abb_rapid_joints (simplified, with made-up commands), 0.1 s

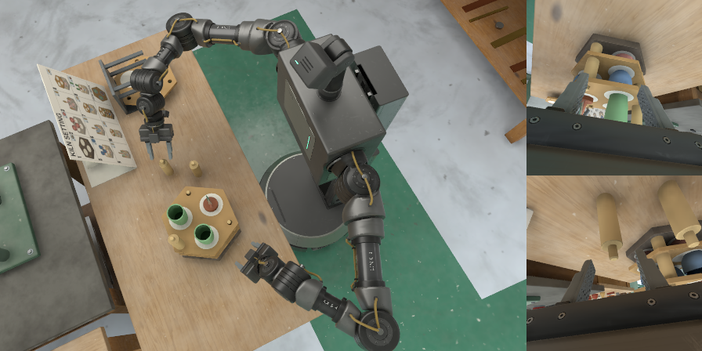R joints 71 42 -72 94 -61 1 67, 591 -175 137, 21 57 -79, -94 35 0, 58. L joints 97 75 -99 135 -53 1 90, 425 292 204, 29 -50 -82, 87 50 0, 71. Torso joints 751. Base. Camera 420 487 1495, -11 -31 -94, -93 37 -2
T_ROB_R: MoveAbsJ [70.9,42.4,-72.0,94.4,-60.8,0.6,66.6], v10, fine, tool0;
T_ROB_R: g_MoveTo 58.2;
T_ROB_L: MoveAbsJ [97.4,74.8,-98.6,134.6,-52.7,0.6,89.8], v10, fine, tool0;
T_ROB_L: g_MoveTo 70.6;
Set_torso [751.0];
Set_base [0.0,0.0,0.0];

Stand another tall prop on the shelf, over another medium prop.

T_ROB_R: MoveAbsJ [68.1,40.6,-73.8,91.3,-57.1,-0.9,63.5], v200, fine, tool0;
T_ROB_L: MoveAbsJ [97.4,74.8,-98.7,134.5,-52.6,0.6,89.7], v10, fine, tool0;
